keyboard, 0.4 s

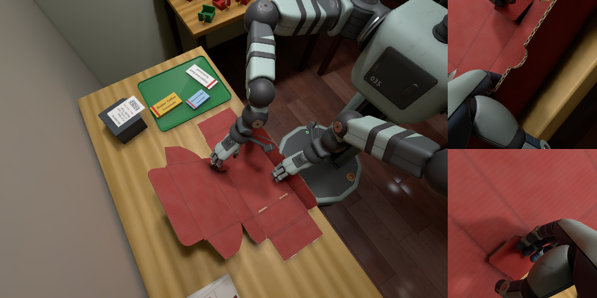R -6 695 256, 1 100 0, -86 1 -52, 44, tips 12 11 104, 18 67 106, 3 69 105, -10 69 102. L 195 745 239, 0 100 0, 92 0 39, 81, tips 12 11 103, 17 -89 104, 4 -89 105, -10 -90 102. Base. Camera 759, -2 92 39, 100 3 0

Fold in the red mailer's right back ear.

R> a6 r2 s6 index 0 1 -1 L> middle 0 0 1
